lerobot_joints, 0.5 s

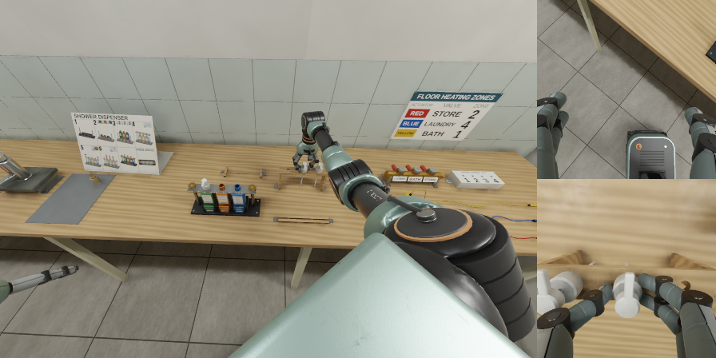R joints 44 34 44 24 -93 -81, 561 -559 964, 0 0 -100, 54 84 0, 25, tips 0 -22 146, 12 20 147, -12 20 147. L joints 17 29 126 35 -112 110, 501 301 1124, 42 -5 -91, -2 -100 5, 126, tips 0 75 145, 12 -74 147, -12 -74 147. Torso joints 833. Base. Head -35 47. Camera 119 -47 1594, 55 -39 -73, -58 -82 0
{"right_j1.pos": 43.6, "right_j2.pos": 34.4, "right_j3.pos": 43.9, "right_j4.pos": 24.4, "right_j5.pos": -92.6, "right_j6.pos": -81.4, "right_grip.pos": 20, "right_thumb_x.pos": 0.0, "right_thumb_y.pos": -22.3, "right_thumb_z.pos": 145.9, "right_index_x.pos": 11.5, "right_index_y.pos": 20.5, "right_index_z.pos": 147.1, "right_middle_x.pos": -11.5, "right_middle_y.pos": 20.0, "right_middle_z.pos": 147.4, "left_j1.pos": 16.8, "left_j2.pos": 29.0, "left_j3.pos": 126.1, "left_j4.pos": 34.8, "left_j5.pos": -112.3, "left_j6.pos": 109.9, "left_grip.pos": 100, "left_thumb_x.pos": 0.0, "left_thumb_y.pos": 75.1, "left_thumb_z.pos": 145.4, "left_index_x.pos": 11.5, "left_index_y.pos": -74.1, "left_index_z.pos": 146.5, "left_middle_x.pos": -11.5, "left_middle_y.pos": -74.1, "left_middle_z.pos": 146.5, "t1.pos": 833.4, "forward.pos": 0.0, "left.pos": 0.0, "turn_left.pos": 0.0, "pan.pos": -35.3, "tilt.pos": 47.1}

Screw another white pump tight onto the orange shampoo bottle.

{"right_j1.pos": 43.2, "right_j2.pos": 35.4, "right_j3.pos": 47.9, "right_j4.pos": 25.4, "right_j5.pos": -96.0, "right_j6.pos": -80.3, "right_grip.pos": 6, "right_thumb_x.pos": 0.0, "right_thumb_y.pos": -0.3, "right_thumb_z.pos": 136.4, "right_index_x.pos": 11.5, "right_index_y.pos": 3.0, "right_index_z.pos": 140.2, "right_middle_x.pos": -11.5, "right_middle_y.pos": 2.5, "right_middle_z.pos": 140.4, "left_j1.pos": 16.7, "left_j2.pos": 29.1, "left_j3.pos": 126.2, "left_j4.pos": 34.9, "left_j5.pos": -112.3, "left_j6.pos": 109.9, "left_grip.pos": 100, "left_thumb_x.pos": 0.0, "left_thumb_y.pos": 75.2, "left_thumb_z.pos": 145.4, "left_index_x.pos": 11.5, "left_index_y.pos": -74.1, "left_index_z.pos": 146.5, "left_middle_x.pos": -11.5, "left_middle_y.pos": -74.1, "left_middle_z.pos": 146.5, "t1.pos": 833.5, "forward.pos": -0.2, "left.pos": 0.2, "turn_left.pos": 0.0, "pan.pos": -35.3, "tilt.pos": 47.1}
